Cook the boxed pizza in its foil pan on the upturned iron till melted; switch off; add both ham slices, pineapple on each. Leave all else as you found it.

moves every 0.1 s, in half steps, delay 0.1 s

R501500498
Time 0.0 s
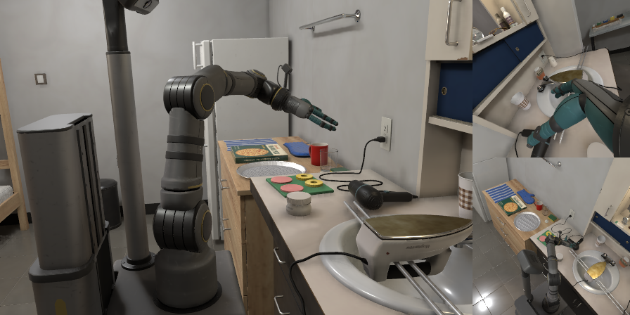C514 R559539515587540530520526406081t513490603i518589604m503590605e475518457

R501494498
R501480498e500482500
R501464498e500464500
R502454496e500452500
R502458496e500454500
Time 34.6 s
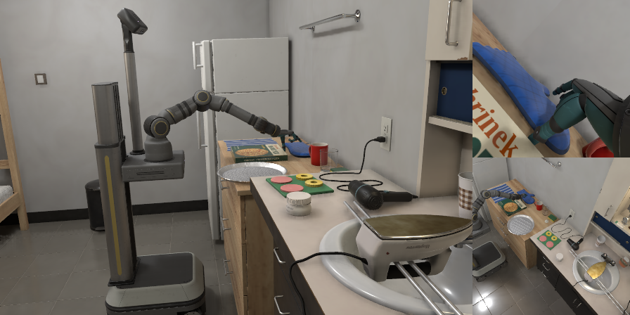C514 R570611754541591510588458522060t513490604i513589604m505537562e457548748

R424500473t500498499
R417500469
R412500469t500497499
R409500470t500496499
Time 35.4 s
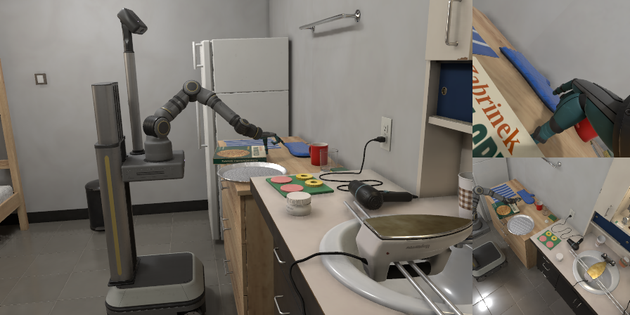C514 R546611746541590510588457522061t512489603i513589604m505537562e444536755

R455480483
R480460491t500502501i499493502
R495434497t500508502i499487495
R498416499t501511498i500483489
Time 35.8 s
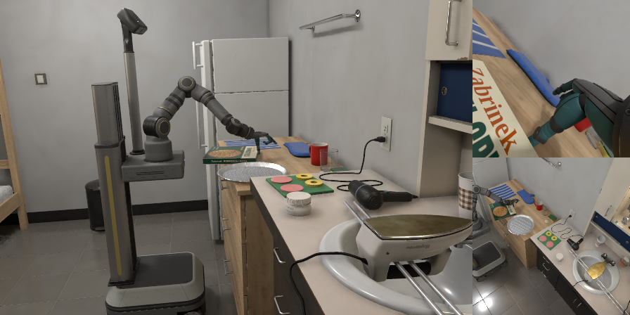C514 R537609743541590510588457522061t512489603i513588604m505537562e439531754

R491396495t500512495i500487487
R481382492t500512488i501491491
R474376489t500511488i500497496
R473378488t500511491i500497499
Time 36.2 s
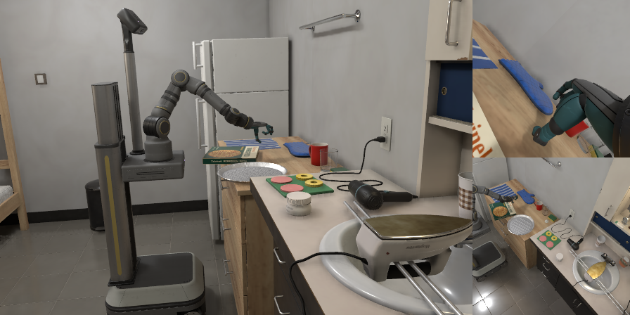C514 R536595743541591510588458522037t513503599i513569593m505537562e431522747

R474394489t500504496i500497500
R481414490t500503498
R488444493t500502499
Rt501508499i501495499m500500498
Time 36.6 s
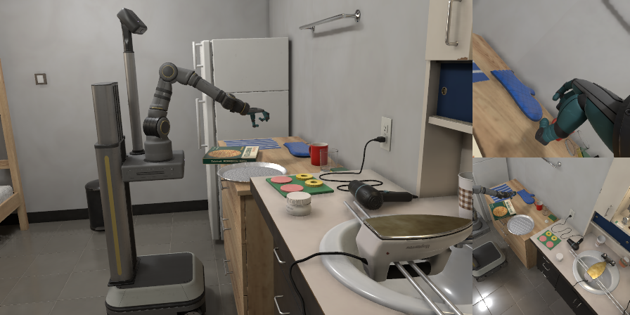C514 R532578741541591510588458522026t513512591i513565592m505537562e421513734

Rt500501500i500498499m500499500
Rt500504499i501495498m500500499
Rt500498500i500502500m500500501
hold
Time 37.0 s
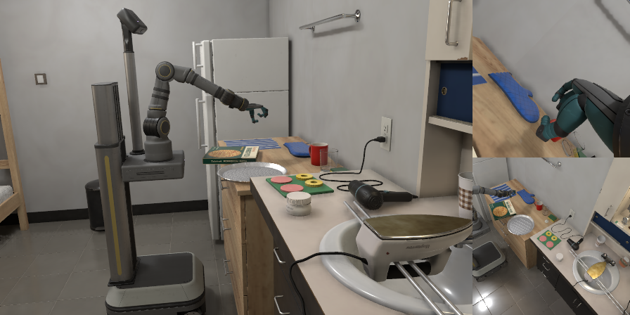C514 R531575741541591510588458522019t513517590i514561590m505536562e418511730

B499500500
B494499502
B483499505
B470497508
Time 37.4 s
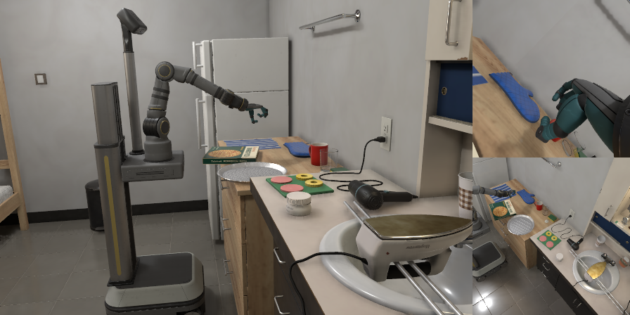C514 R530575741541591510588458523023t513515590i514564591m505536562e418511730

B458496511
B448495514
B440495517
B434494518
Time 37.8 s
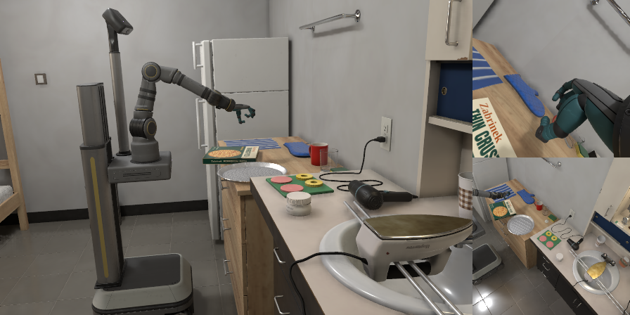C514 R512575742541591512587458526023t514515590i514564591m505536562e402511728

B431493519
R499498497 B431493519
B433493519
B437494518
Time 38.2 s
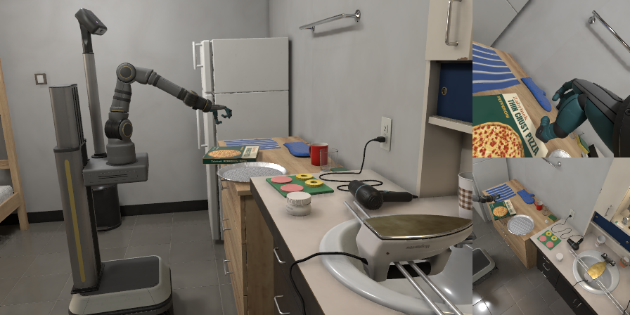C514 R483574743540591514585458530023t514515590i514564591m505536562e375511723

B443495516
B452496513
B463497510
B475497507
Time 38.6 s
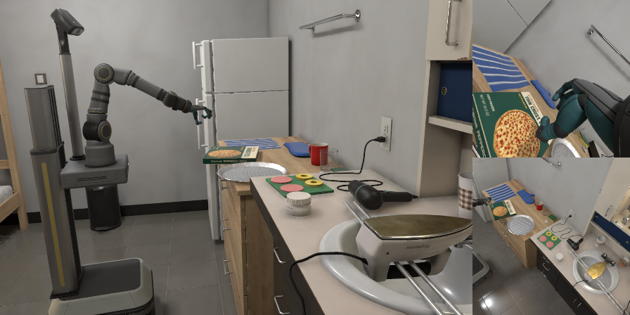C514 R459574743540591516584457534023t514515590i514564591m505536562e351511717

B488499504
hold
hold
hold
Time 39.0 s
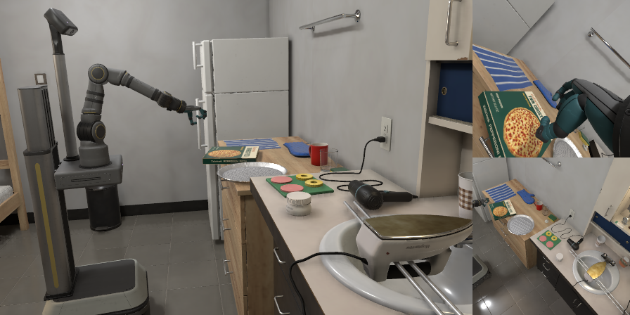C514 R455575743539591516584458535023t514515590i514564591m505536562e345511716

hold
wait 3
R498506499496500500500
R496520498487498502500
R492540498477494506500
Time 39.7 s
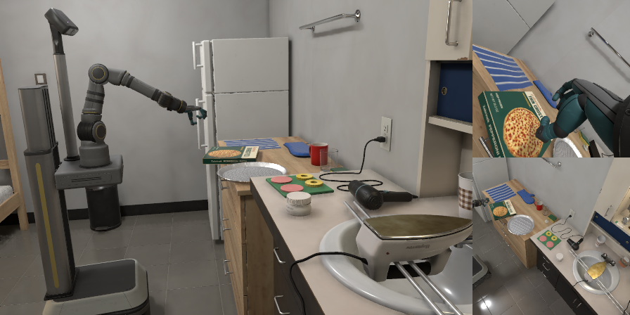C514 R455575743539591516584458535023t514515590i514564591m505536562e345511716

R487560495464490508500
R482578491450488510500e510514546
R477592483436484509500
R475600475423480509500
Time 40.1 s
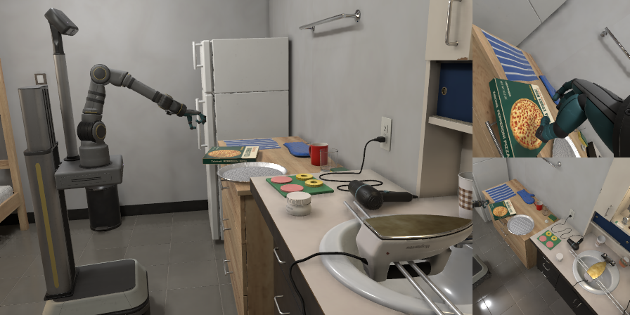C514 R453582742536593503583467544023t514515590i514564591m505536562e346512719

R475600466412476508500e507530576
R477596458402472505500e505538584
R481586454395466501500e502546590
R487570452391460496500e495554595
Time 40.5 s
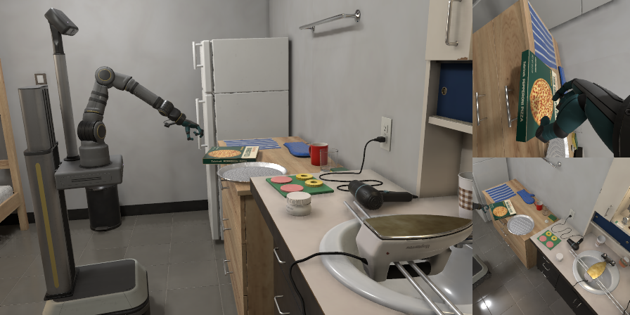C514 R449597737534588467578493562023t514515590i514564591m505536562e347516730

R493554458387452495500e490562596
R498540470387444492500e482568597
R502528483387438492500e477576594
R504522500389430491500e471580589
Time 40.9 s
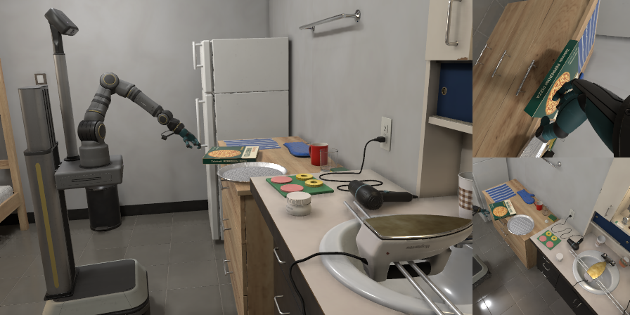C514 R448606729547558433563531571023t514515590i514564591m505536562e347525743

R505520516394426496500e465586583
R502522526400424501500e461588574
R497526535404426506500e459588564
R490532536411430509500e458586554
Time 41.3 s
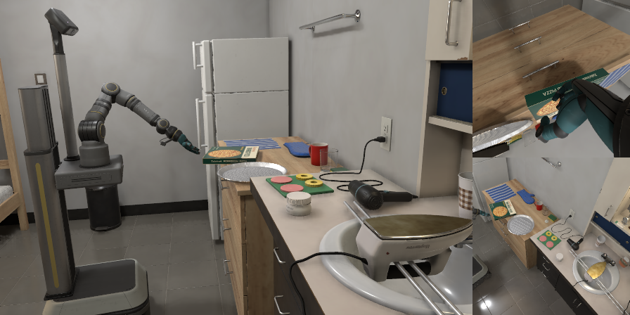C514 R450608730574516435539568562023t514515590i514564591m505536562e342537756

R485536533417434515500e460582546
R481538526424442519500e460578537
R479538518432450521500e463572530
R479536509441458518500e467566523
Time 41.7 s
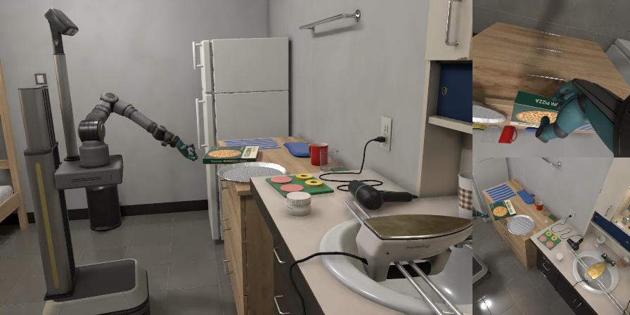C514 R448612736593497462517592535023t514515590i514564591m505536562e336549764

R480532503449466516500e473556517
R484526501458474514500e478542511
R488518498469482511500e486530506
R492510498480490508500e489518503
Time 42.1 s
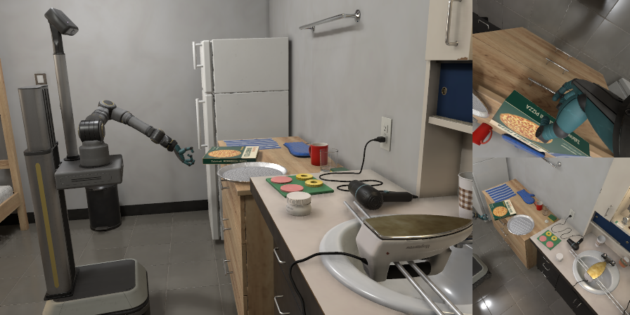C514 R445617738598498482504600508023t514515590i514564591m505536562e331559767

hold
R499502497496498503500
hold
hold
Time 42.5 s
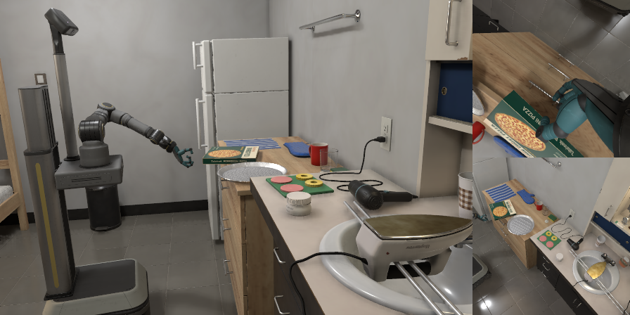C514 R444619738599500487500600500023t514515590i514564591m505536562e330561768

hold
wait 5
R505500498
R528500494
R552498491
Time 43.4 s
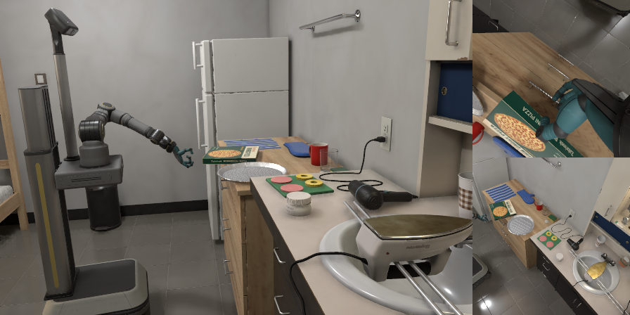C514 R445619738599500487500600500023t514515590i514564591m505536562e330561768

R575498487
R583498485
R576500486
R563500488
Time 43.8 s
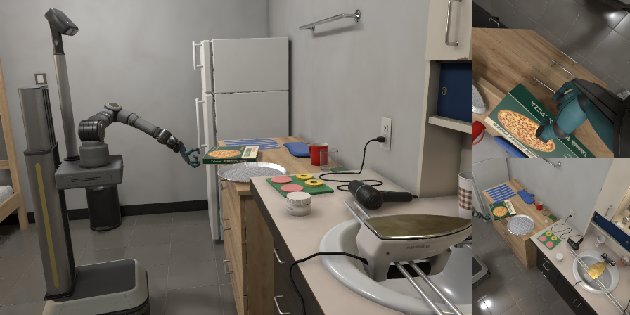C514 R455619737599500487500600500023t514515590i514564591m505536562e339562768

R540500492
hold
hold
Rt500502501i500498501
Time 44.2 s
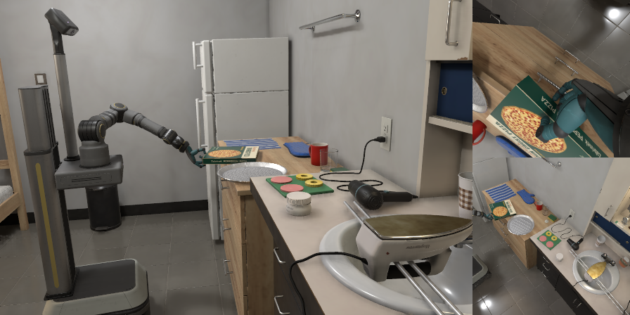C514 R461619736599500487500600500023t514515590i514564591m505536562e346562767

Rt500504501i500496501
Rt500504500i500495500
Rt500503500i500495500
Rt500503500i500500499
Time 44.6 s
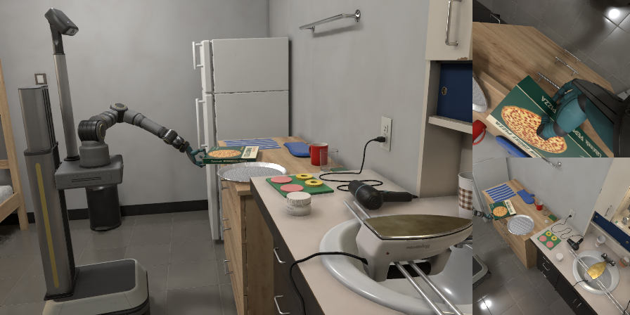C514 R461619736599500487500600500018t514518591i514560592m505536562e347562767

Rt500501499i500497499
Rt501508497i502490496m500500498
Rt501514495i503483493m500500497
Rt502516494i504482491
Rt502517494i504481491m500500497
Ri503481491m500500497
Rt500518493
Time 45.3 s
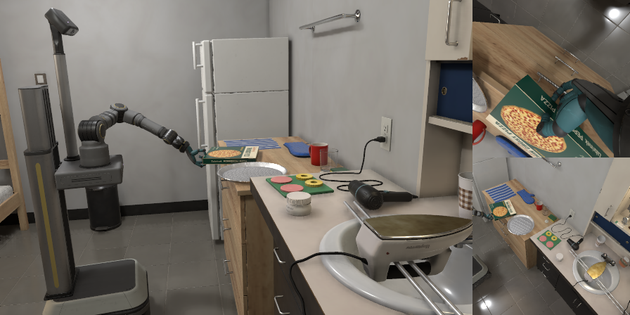C514 R461619736599500487500600500016t516520590i518559592m505537559e346562767

Rm500500497
hold
hold
R499500497501500507500m500500498
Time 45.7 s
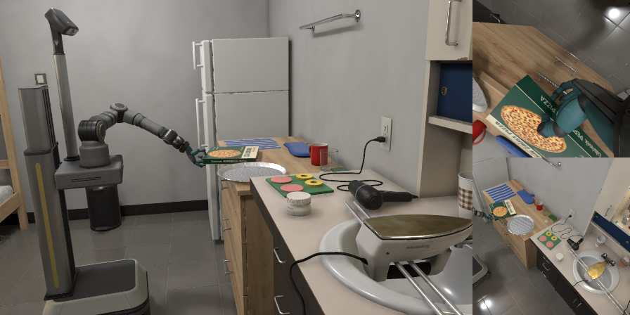C514 R461619736599500487500600500015t514520591i517559592m505537555e346562767

R498498499501500514500
R496498498503500524500
R496498500505500530500m500501499e544400451
R497496501505500534500
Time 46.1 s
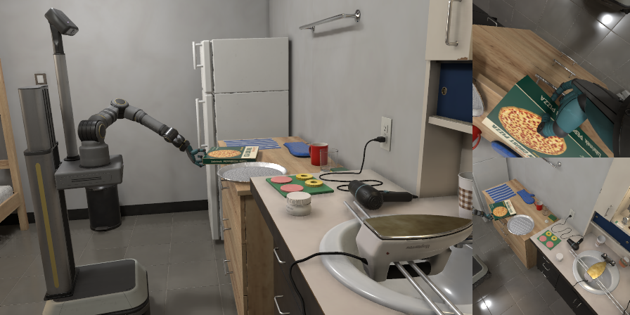C514 R461619736599507487493600501015t514520591i517559592m505537554e349556765

R497496501505500534500
R497496501504500536500
R496496498504500536500
R496498495504500536500
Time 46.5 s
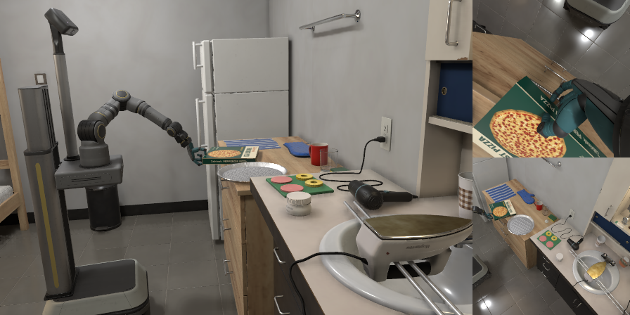C514 R460619736596524488476597504016t514520590i517559594m505538553e354545758

R495498497504500536500t502517494i501480487m500500499
R495498497504500536500t502518494i502480488
R495498497504500536500
R497496496503500533500t501511496i500493498
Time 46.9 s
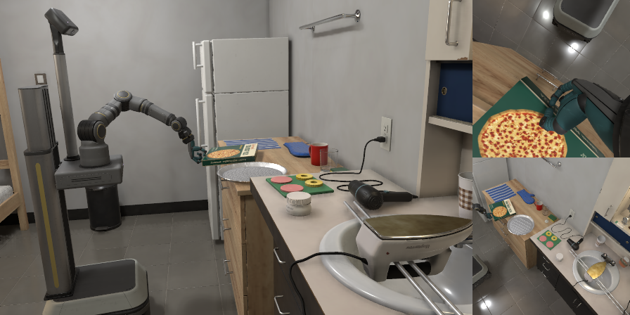C514 R459619736590542488459591506000t515532586i517543584m505538552e357546757

R497498496502500530500t500506499i500497502m500500501
R499498497502500522500t499490504i498507507m500500504
Rt499488504i499501505m500499510
Ri500499504
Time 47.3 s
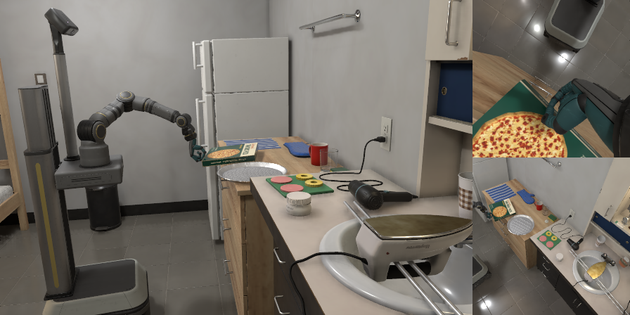C514 R458619736583555489446584507000t515531588i516545590m505537554e361547756

hold
Rt500504499i501497498
R501500498t501513495i502491493m500500498
Rt502519492i503486489
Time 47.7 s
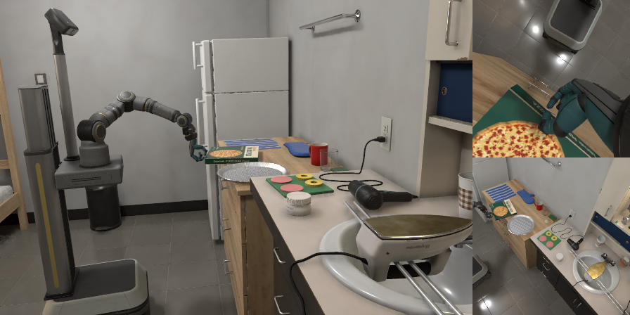C514 R459619736582556489445583507002t515525590i517543591m505536562e362547755

Rt502517492
R493494501499500497500t501510496i502493495
R484490501499500493500t500499500i499507500m500500501
R481490501498498483500t499488502i498518502m500500502
